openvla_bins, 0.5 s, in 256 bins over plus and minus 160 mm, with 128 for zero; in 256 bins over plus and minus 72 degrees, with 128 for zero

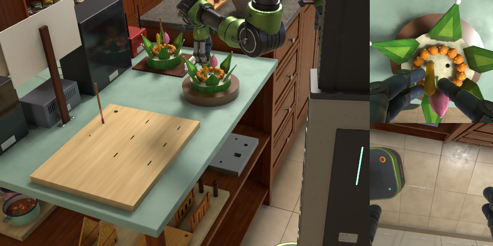R 490 -323 1726, 7 84 54, 20 -55 81, 126, tips 0 -75 146, 12 74 147, -12 74 147. L 72 -230 1723, 10 84 53, 42 -52 74, 15, tips 0 17 146, 12 -16 147, -12 -15 147. Base. Camera 896, -7 -83 -55

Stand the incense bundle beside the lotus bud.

128 128 128 128 128 128 255 128 128 128 128 128 128 128 128 128 93 116 92 140 134 135 56 128 134 128 128 122 128 128 122 128 128 128 128
